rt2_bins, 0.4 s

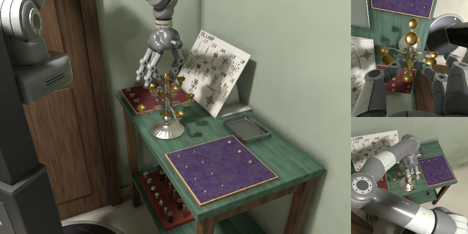R 441 -255 246, 0 -2 -100, -84 55 -1, 20, tips 0 -23 175, 30 94 177, 0 21 177, -30 99 175. Base. Camera -516 -772 712, 77 38 -51, 44 -90 -1

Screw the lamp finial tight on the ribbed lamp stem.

0 128 127 128 129 129 117 246 128 128 128 128 128 128 128 128 128 128 128 128 128 128 128
